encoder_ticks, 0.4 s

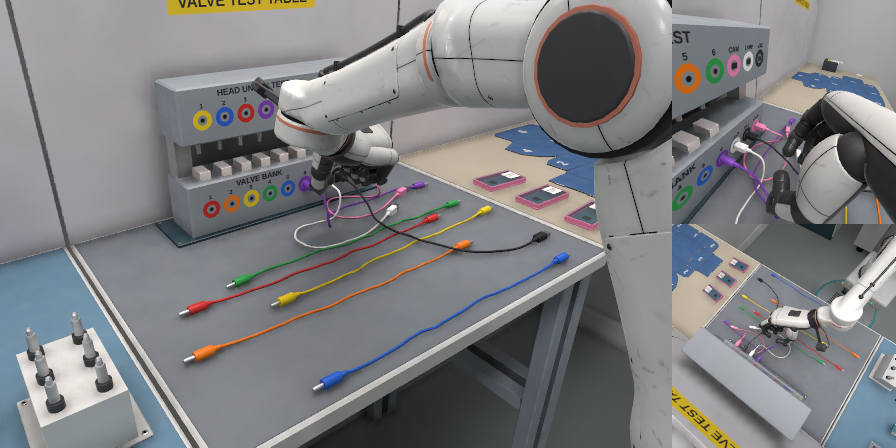R joints -1 21 92 -80 53 112, 798 -128 953, 52 -8 -85, 22 -95 23, 10, tips 24 45 155, 25 89 157, 9 62 105, -14 57 94, -30 55 85. Torso joints 357. Base. Camera 37 313 1312, 77 -45 -45, -49 -87 1
2033,2289,3096,1139,2649,3318,10,24,45,155,25,89,157,9,62,105,-14,57,94,-30,55,85,357,0,0,2048

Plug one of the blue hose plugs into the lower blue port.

2095,2145,3197,1528,2523,2852,10,24,45,155,25,88,157,9,62,105,-14,57,94,-30,55,85,357,0,0,2048
